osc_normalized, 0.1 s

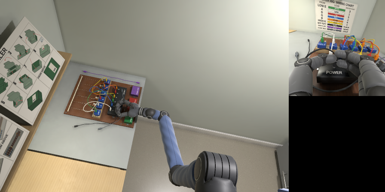R 555 -806 74, 97 -12 -22, -10 -99 9, 0, tips 0 -12 158, 15 3 160, -15 10 161. Base. Camera 391 41 1557, -1 -56 -83, -98 -16 12

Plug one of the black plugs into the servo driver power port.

[0.000, 0.000, -0.002, 0.000, 0.000, 0.000, 1.00, 0.000, 0.000, 0.000, 0.000, 0.000, 0.000, 0.000, 0.000, 0.000, 0.000, 0.000, 0.000]
